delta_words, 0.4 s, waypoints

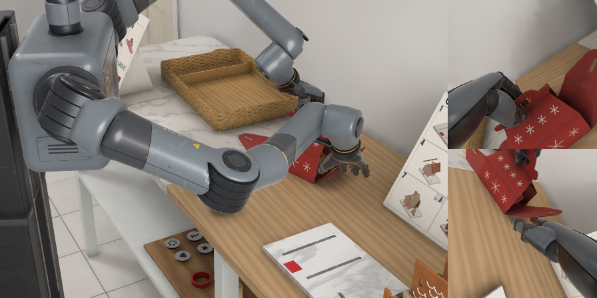R 254 841 1305, -9 98 -19, 43 21 88, 48, tips 71 87 86, 34 146 93, 6 156 97, -22 147 93. L 213 780 1542, 5 100 2, -80 5 -60, 0, tips 16 -40 122, 24 -54 124, 6 -53 122, -13 -56 119. Base. Camera 902, 0 48 87, 100 1 0

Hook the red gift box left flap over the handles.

R left 4 up 27 away 28 ccw 10 close 1i500500500m500500500r500499501 L left 9 down 2 near 8 tipnear 2 tipleft 2t501479491i499513494m500512492r500500500 B500500500
